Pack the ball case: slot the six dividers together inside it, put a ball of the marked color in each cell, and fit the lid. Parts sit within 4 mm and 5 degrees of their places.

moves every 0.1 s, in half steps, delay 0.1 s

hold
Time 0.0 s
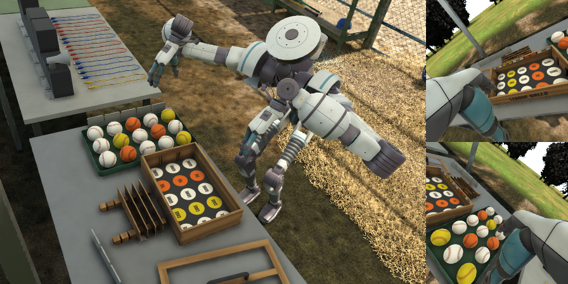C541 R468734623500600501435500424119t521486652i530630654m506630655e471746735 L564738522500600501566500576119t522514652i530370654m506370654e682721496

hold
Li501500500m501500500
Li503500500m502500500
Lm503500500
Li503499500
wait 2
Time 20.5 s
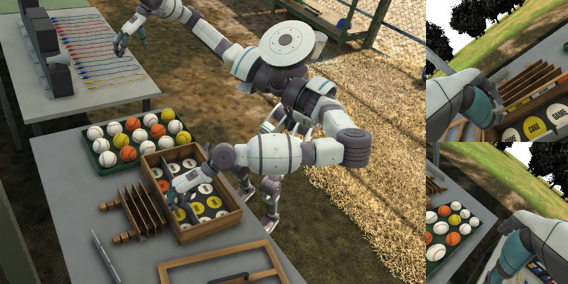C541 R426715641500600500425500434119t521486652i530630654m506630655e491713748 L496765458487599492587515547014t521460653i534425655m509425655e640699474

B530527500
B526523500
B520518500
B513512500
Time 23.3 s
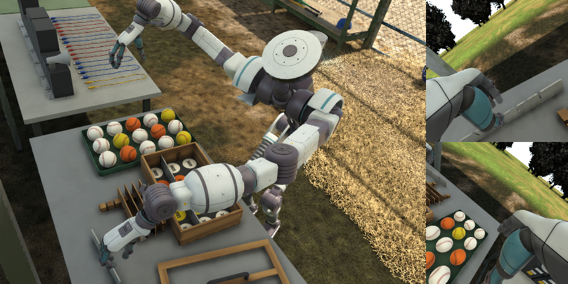C541 R427715621500600500425500434119t521486652i530630654m506630655e491713730 L450769406493600496582508557022t521463653i534421655m509421655e575720477

L496534495
L501514498
hold
L500498500
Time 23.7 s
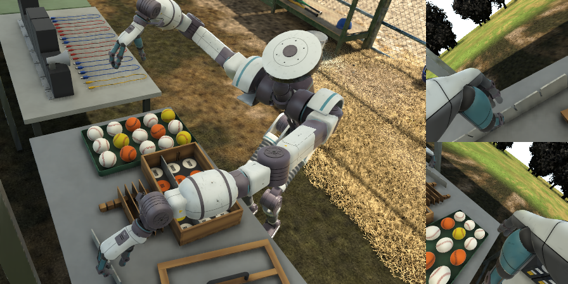C541 R427715621500600500425500434119t521486652i530630654m506630655e491713730 L449775405493600495581509558022t521463653i534421655m509421655e575723477

Lt500499500m500501500
L499514493t501498500i499501500
L499530484500498500500t501495499i499502499m500503499
L499542484t500499500i500502500m500502500
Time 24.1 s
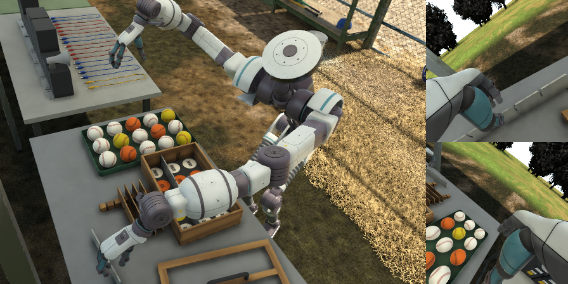C541 R427715621500600500425500434119t521486652i530630654m506630655e491713730 L449777404493600495581509558020t521462653i534421655m509421655e573725478

L499544493t500499500i500501500m500502500
L501544498t500496499i500502500m500502499
L500540500t500501500i500501500m500499500
L500528500i500500501m500499500
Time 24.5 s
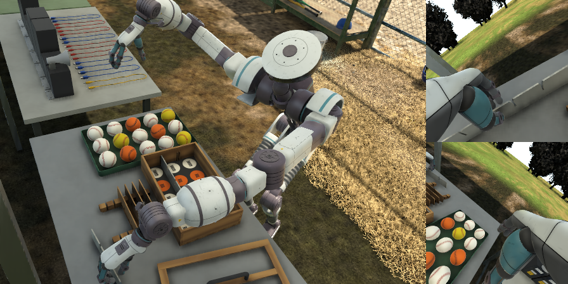C541 R427715621500600500425500434119t521486652i530630654m506630655e491713730 L449786403493600495581509559015t522459652i533423654m509424654e572731479

L499512502i500499500
Lt500501501
Lt500501500i500501499
Lt500497500i500504500m500503500
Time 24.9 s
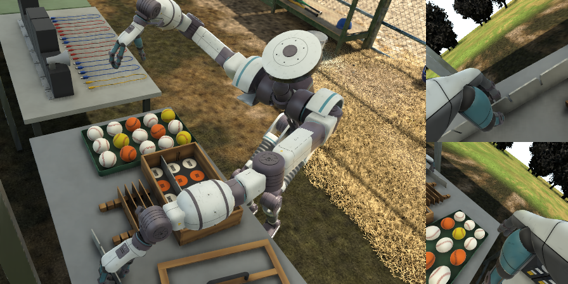C541 R427715621500600500425500434119t521486652i530630654m506630655e491713730 L449789403493600495581509559018t521462653i533423654m509423654e572731479

Lt500495500m500505500
Lt500496500i500504500
Lt500496500i500504500m500505500
Lt500496500i500504500m500505500
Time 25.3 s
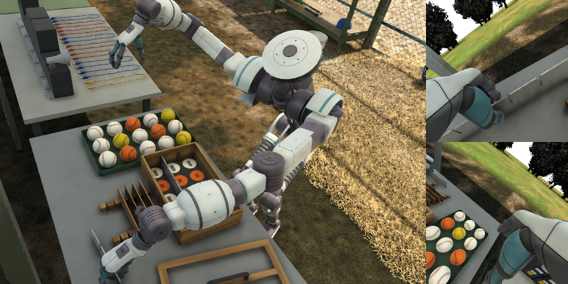C541 R427715621500600500425500434119t521486652i530630654m506630655e491713730 L449789403493600495581509559010t521458653i534427654m509427654e572731479

Li500504500m500505500
Lt500496500i500505500m500505500
Lt500496500i500505500m500504500
Lt500499500i500500499m500501500
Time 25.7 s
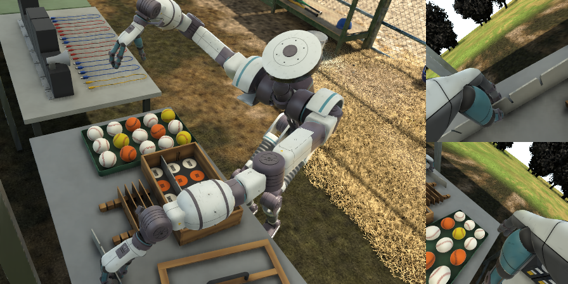C541 R427715621500600500425500434119t521486652i530630654m506630655e491713730 L449788403493600495581509559002t521454653i534432655m509433655e572731479

Lt501493498i499502499m500503498
Lt501486495i499504498m500505496
Lt502484494i498506498m499507496
Li499506497
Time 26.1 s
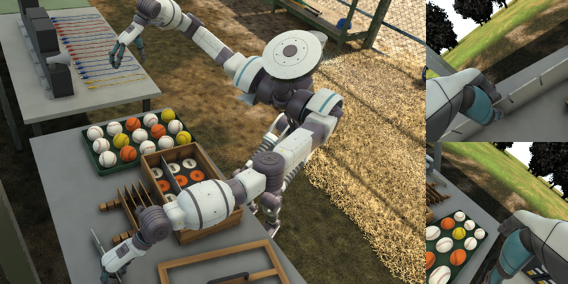C541 R427715621500600500425500434119t521486652i530630654m506630655e491713730 L449789403493600495581509559000t522453653i534433654m509433654e572731479

Lt501485495i498508497m499509496
hold
hold
L500496500
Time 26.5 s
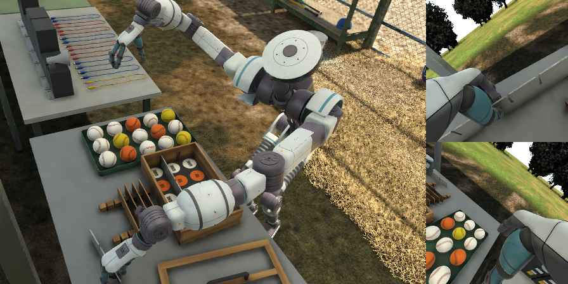C541 R427715621500600500425500434119t521486652i530630654m506630655e491713730 L449789403493600495581509559000t522452653i533433654m509434654e572731479

L500472500e495478502
L500442500
L500412500
L503402504
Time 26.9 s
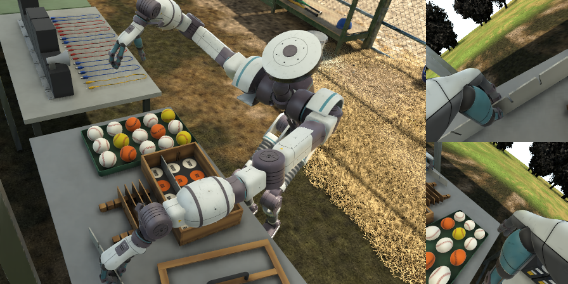C541 R427715621500600500425500434119t521486652i530630654m506630655e491713730 L449780403493600495581509559000t522453653i533433654m509434654e572725479

L510402516501500498500
L519414532e550432469
L532446555502502496500e575430455
L544478572504504493500e584440455
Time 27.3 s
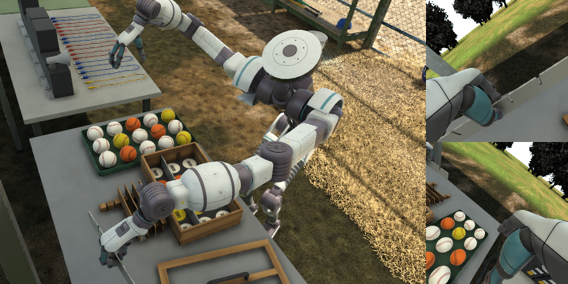C541 R427715621500600500425500434119t521486652i530630654m506630655e491713730 L452761408494600495581508559000t522453653i533433654m509434654e582711474

L552498583506506492500e584452460
L552500587506506492500e579456469
L553500590506504492500e568458477
L552498592506504492500e563464483
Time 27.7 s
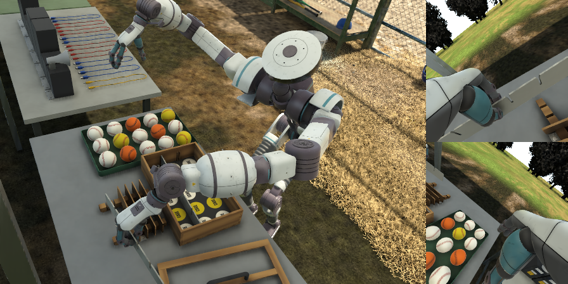C541 R427715621500600500425500434119t521486652i530630654m506630655e491713730 L463760426499600497583502556000t522453653i533433654m509434654e599701467

L554498593506504492500e557468486
L552502592506506492500e552468491
L551500589506506492500e546468494
L553502590506504492500e540472496
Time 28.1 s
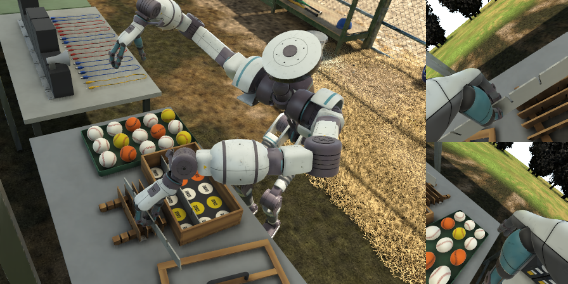C541 R427715621500600500425500434119t521486652i530630654m506630655e491713730 L475760446504600500585497553000t522453653i533433654m509434654e611693465

L552500592505504491500e537474499
L553498590505504489500e534476499
L552500592507504490500e530480499
L552500592506504492500e528506490
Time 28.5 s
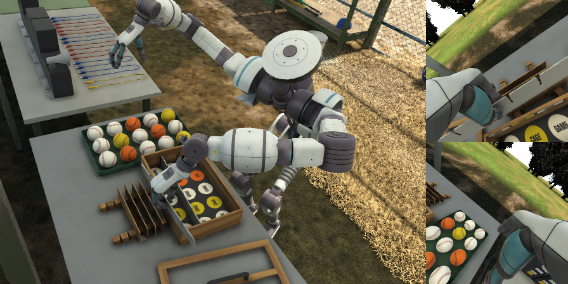C541 R427715621500600500425500434119t521486652i530630654m506630655e491713730 L486760466510599503586490550000t522453653i533433654m509434654e619688464

L552502592506506492500
L551502589506506492500
L550500591505504491500e515510492
L552500592505504491500e511514492
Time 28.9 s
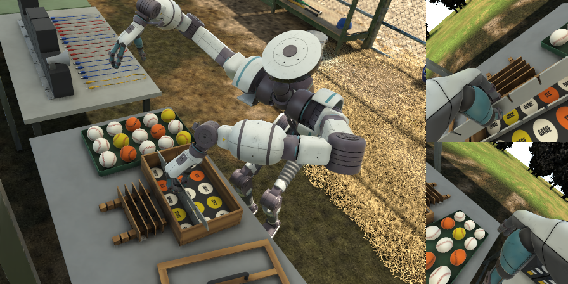C541 R427715621500600500425500434119t521486652i530630654m506630655e491713730 L498760486514599506587485547000t522453653i533433654m509434654e624690462

L550502586507504490500e508502497
L547500583507504490500e503490504
L535510563504504493500
L520522540
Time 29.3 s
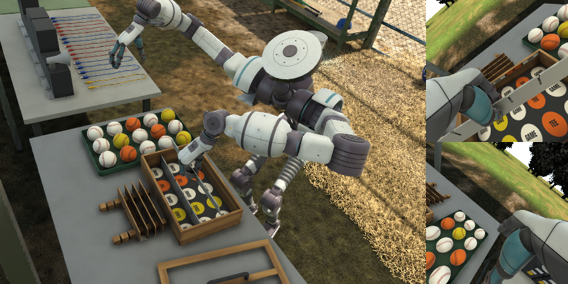C541 R427715621500600500425500434119t521486652i530630654m506630655e491713730 L509760504520598508587478544000t522453653i533433654m509434654e626689462

L509522518
L502510505
Li499507498m499507497
hold
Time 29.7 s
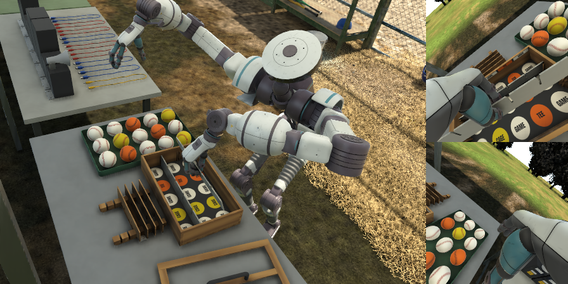C541 R427715621500600500425500434119t521486652i530630654m506630655e491713730 L511764507521597508587477543000t522453653i533433654m509434654e625690462

hold
L501508498503500499500
L500516496504502500500
L500518496504502500500
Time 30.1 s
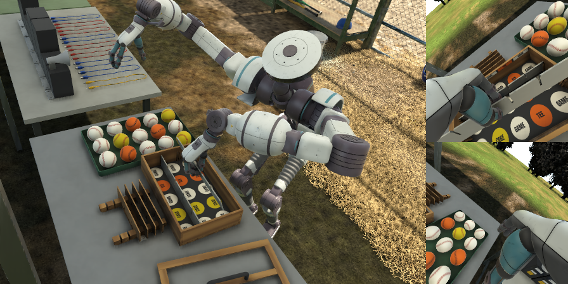C541 R427715621500600500425500434119t521486652i530630654m506630655e491713730 L511764507522597510587476543000t522453653i533433655m509434654e625692461

L501514498
L502510501
L500508500
L499506502
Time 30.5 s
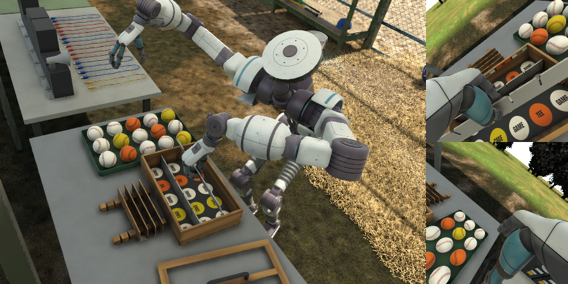C541 R427715621500600500425500434119t521486652i530630654m506630655e491713730 L511767507522597511588476542000t522453653i533433655m509434654e625693460

L497504505
L497506505
L499510502502500501500e500500500
L501518498504500502500
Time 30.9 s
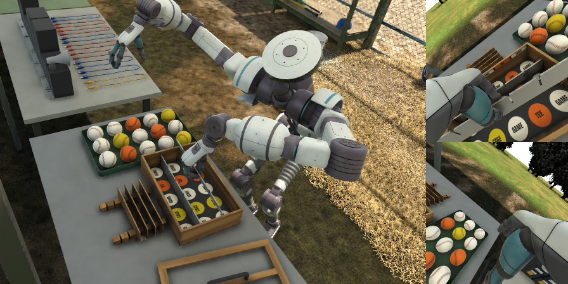C541 R427715621500600500425500434119t521486652i530630654m506630655e491713730 L511769508522597511588476542000t521453653i533433655m509434654e625694461

L501524498
L501524498502500501500
L500516500
L500510500
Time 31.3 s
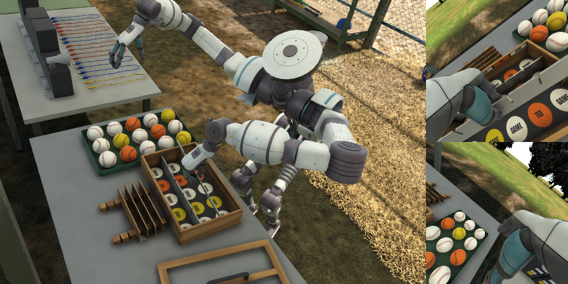C541 R427715621500600500425500434119t521486652i530630654m506630655e491713730 L511773507521597513588476541000t521453653i533433655m509434655e625697459

L500508500
L498504499
L495502497
L493502496
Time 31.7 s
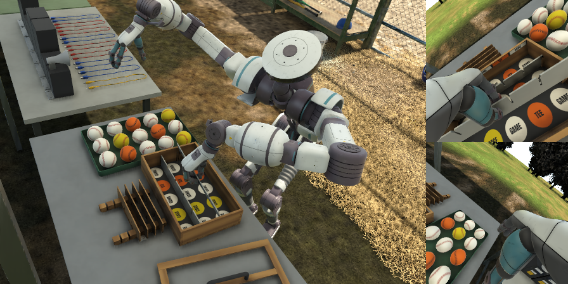C541 R427715621500600500425500434119t521486652i530630654m506630655e491713730 L511775507521597513588476541000t521453653i533433655m509434655e625697459

L493502496499500502500
L500500500495500511500
L511498505489500521500e531494496
L519498507485500528500
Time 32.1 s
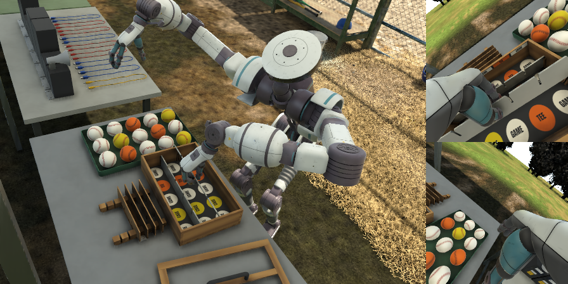C541 R427715621500600500425500434119t521486652i530630654m506630655e491713730 L510775507515598510589482542000t521453653i533433655m509434654e628697459

L520498510485500528500
L515500510488500523500
L510502507490500520500
L505502503494500512500
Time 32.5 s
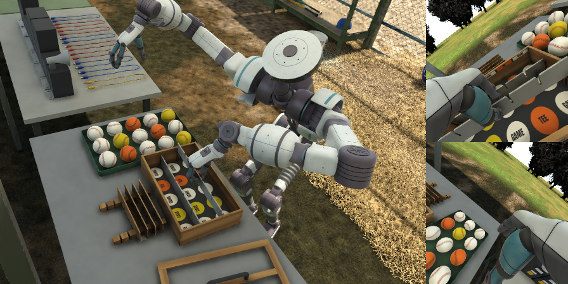C541 R427715621500600500425500434119t521486652i530630654m506630655e491713730 L513775508496600500590503543000t521453653i533433655m509434654e635699457

hold
hold
hold
L502512501498500504500e501506498
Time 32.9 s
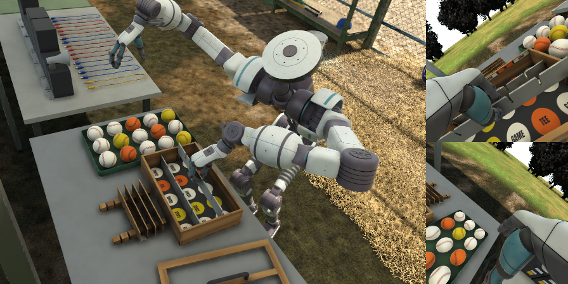C541 R427715621500600500425500434119t521486652i530630654m506630655e491713730 L513775508493600498590507543000t521453653i533433655m509434654e635700457

L504524502497500505500e503514495
L504532502e498518495
L500536500499500502500e494522495
L498536499e494522495
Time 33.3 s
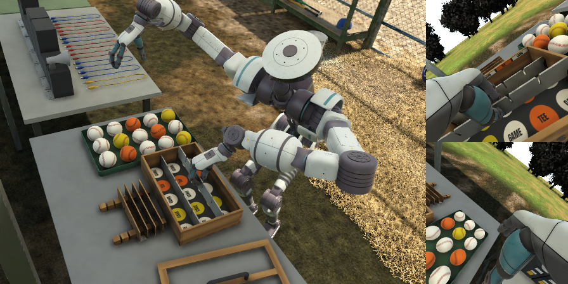C541 R427715621500600500425500434119t521486652i530630654m506630655e491713730 L513782509490599497590510543000t521453653i533433655m509434654e635704456

L500532500e493520496
L500522500e497512496
L500514500
L502508501
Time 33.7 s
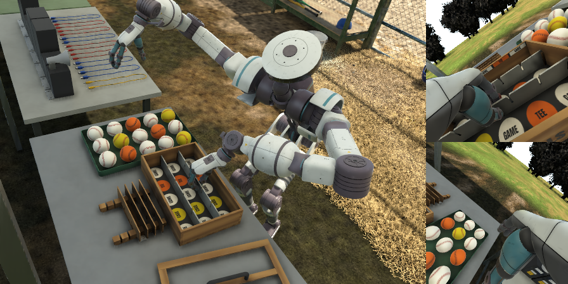C541 R427715621500600500425500434119t521486652i530630654m506630655e491714730 L513787509490599497590511543000t521453653i533433655m509434654e634707455

L500502500
hold
hold
Lt501488496i499505498m499506497
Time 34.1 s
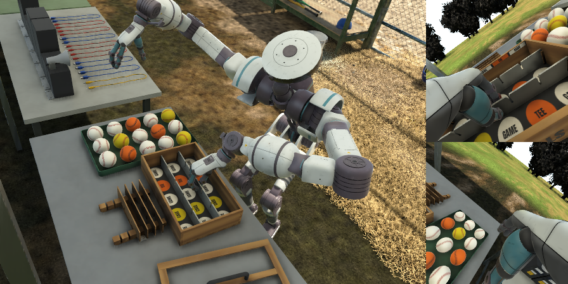C541 R427715621500600500425500434119t521486652i530630654m506630655e491714730 L513787509490599497590511543000t521453653i534432655m509433655e634707455

Lt500496499i500502499m500502499
Lt500501500i500499500m500499500
hold
Lt500501500i500499500m500499500
Li500499500m500499500
Lt500503500i500497500m500497500
Lt500507500i500493500m500492500
Lt500506500i500494500m500493500
Lt500503500
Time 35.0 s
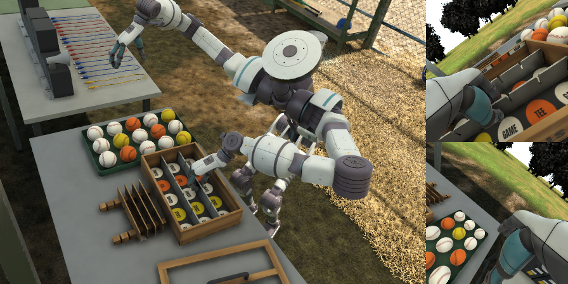C541 R427715621500600500425500434119t521486652i530630654m506630655e491714730 L513787509490599497590511543011t521459653i534427655m509427655e634707455

L500496500t500499500m500499500
L500470500t500499500
L498440499t500499500i500501500e515462506
L493414496t500499500m500501500e514448512
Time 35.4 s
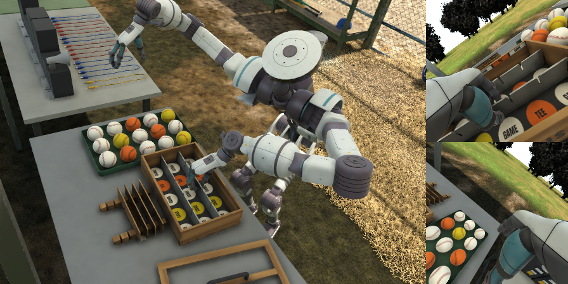C541 R427715621500600500425500434119t521486652i530630654m506630655e491713730 L513783508490599497590511543015t521460653i534425655m509424655e635704456

L480404487500498500500e508442515
L450428470501498498500e484460514
L422460455502498496500e455480513
L407486445503498495500e440494512
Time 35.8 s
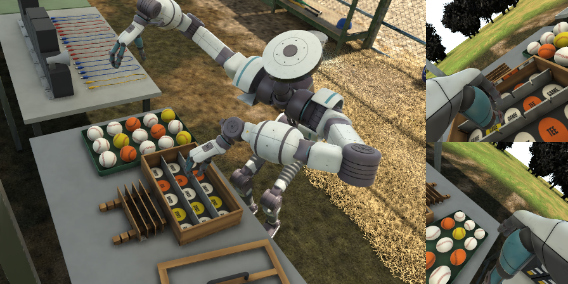C541 R427715622500600500425500434119t521486652i530630654m506630655e491713730 L506766504491600497589510544013t521459653i534426655m509425655e631695459

L402496441503496495500e433502513
L404502442502496496500e428512513
L403502443499498497500e427514514
L404500442499498497500e425510520
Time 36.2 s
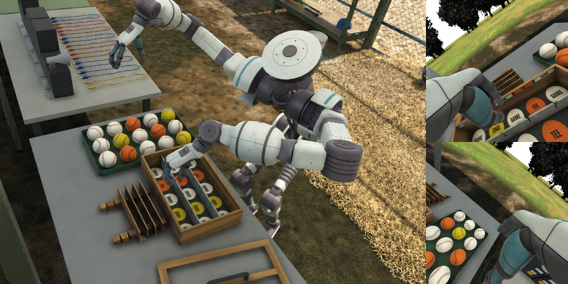C541 R427715621500600500425500434119t521486652i530630654m506630655e491713730 L485765491495600499589505546013t521459653i534426655m509425655e616696462

L404502442501496498500e424516522
L402504441501496498500e423522523
L404504442499498497500e418524528
L410506447499498497500e424524530
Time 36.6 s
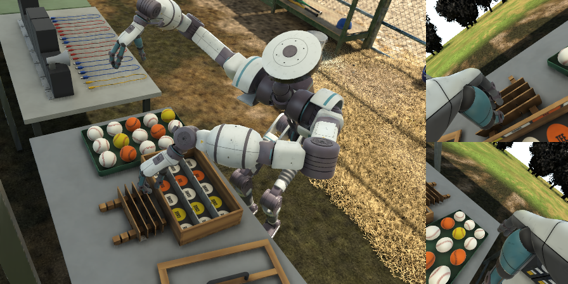C541 R427715621500600500425500434119t521486652i530630654m506630655e491713730 L464765479498600500588501548013t521459653i534426655m509425655e599700467

L421512453499496497500e430526531
L445528467e446530522
L467536481e470528510
L487530491e490518502
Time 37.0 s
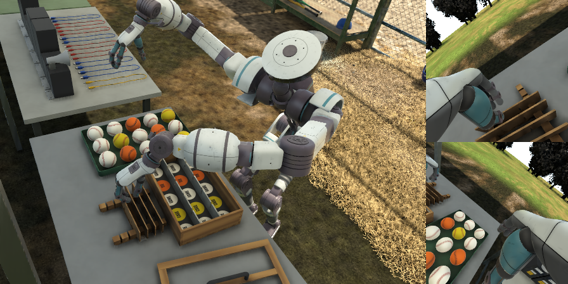C541 R427715621500600500425500434119t521486652i530630654m506630655e491714730 L449769470501600501587499549013t521459653i534426655m509425655e586706472

L497510496
hold
hold
hold
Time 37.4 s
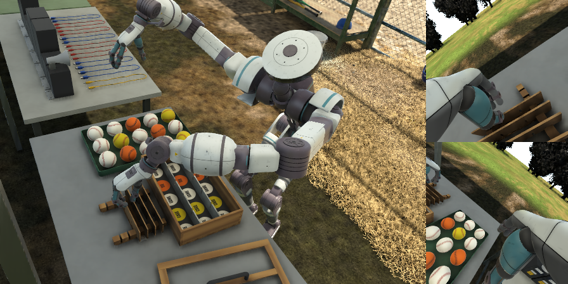C541 R427715621500600500425500434119t521486652i530630654m506630655e491713730 L448771469500600500587500549013t521459653i534426655m509425655e586707472

hold
L497520496
L496538495
L496544495500498500500
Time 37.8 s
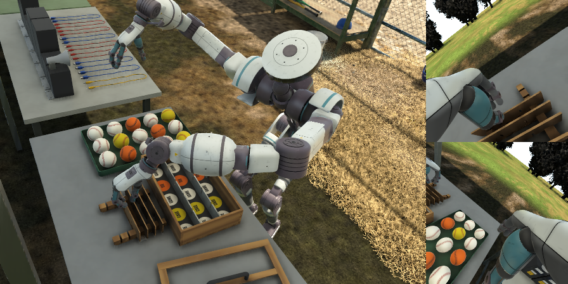C541 R427715621500600500425500434119t521486652i530630654m506630655e491713730 L448774469500600500587500549013t521459653i534426655m509425655e585709472

L496536495e496514500
L497530496e497508501
L499526497
L496520498
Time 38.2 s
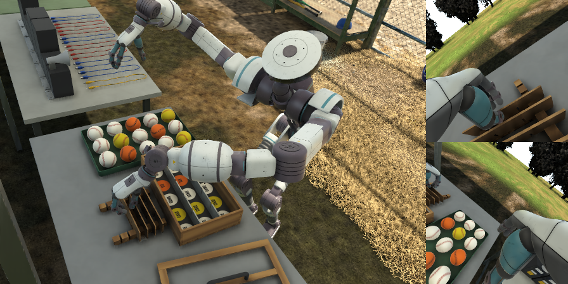C541 R427715621500600500425500434119t521486652i530630654m506630655e491714730 L447781468500600500587500550013t521459653i534426655m509425655e584712472

L496520498
L498512499
hold
hold
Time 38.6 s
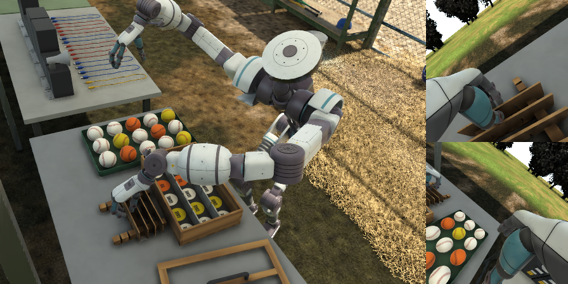C541 R427715621500600500425500434119t521486652i530630654m506630655e491714730 L447785468500600500587500550013t521459653i534426655m509425655e584714472

Lt500498500i500502500m500502500
Lt500495500i500506500m500505500
Lm500505500
Lt500495500i500506500m500506500
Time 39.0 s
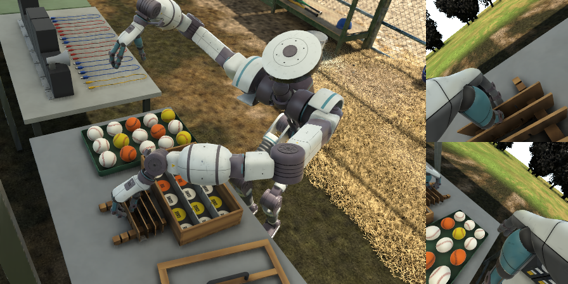C541 R427715621500600500425500434119t521486652i530630654m506630655e491714730 L447785468500600500587500550007t521456653i534429655m509428655e584714472

Lt500501500i500506500m500506500
Lt500498499i500501499m500501499
Lt501493497i499503498m500501498
Lt501485495i499504497m500503497
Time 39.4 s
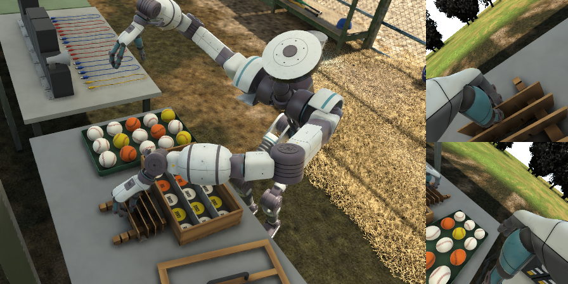C541 R427715621500600500425500434119t521486652i530630654m506630655e491714730 L447785468500600500587500550002t521455653i534433655m509433654e584714472

Lt502483495i498507498m499506497
hold
Lt502486495i498507497
hold
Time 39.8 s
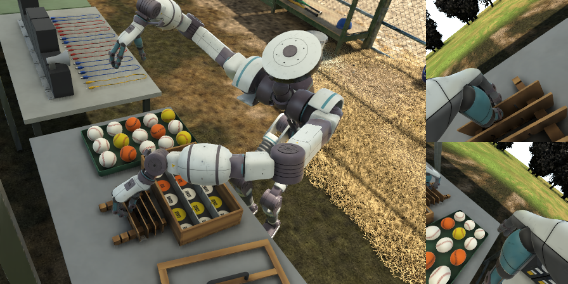C541 R427715621500600500425500434119t521486652i530630654m506630655e491714730 L447785468500600500587500550000t521452653i533433655m509433654e584714472

hold
hold
hold
hold
